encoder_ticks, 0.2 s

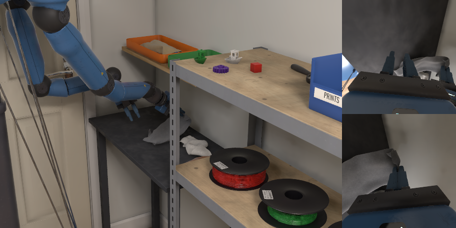R joints -29 32 44 -41 -35 144, 713 42 104, 78 1 -62, 62 0 78, 4. L joints -4 2 94 4 -73 -109, 541 169 77, 40 -9 -91, 84 -36 41, 26. Torso joints 737. Base. Camera -366 -1725 899, 47 81 -36, 86 -50 0
1716,2416,2547,1585,1647,3686,4,2004,2076,3121,2094,1220,813,26,737,0,0,2048

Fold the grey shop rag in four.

1716,2416,2547,1585,1647,3688,2,1989,2038,3149,2076,1279,754,26,737,0,0,2048
